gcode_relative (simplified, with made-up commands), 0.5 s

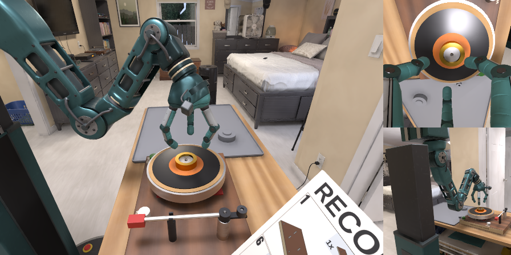R 469 -66 163, 1 0 -100, -81 58 0, 68, tips 0 -43 152, 36 21 152, -36 21 152. Base. Camera 445 -495 423, 6 88 -47, 100 -7 -1

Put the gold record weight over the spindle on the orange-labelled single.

G91 G1 X62.0 Y83.7 Z30.1 A0.0 B0.0 C0.0 S76.5
